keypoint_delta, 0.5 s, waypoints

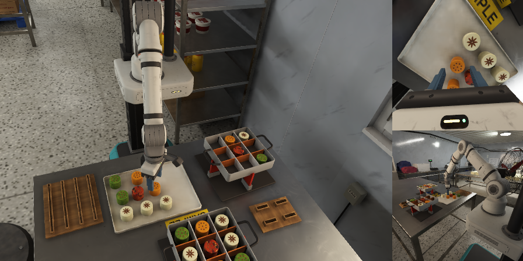R -78 860 679, 0 100 0, -31 0 -95, 58. Base. Camera 933, 5 67 74, 100 -8 0

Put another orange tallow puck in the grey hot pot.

R500534500500500501501500501 B500500500
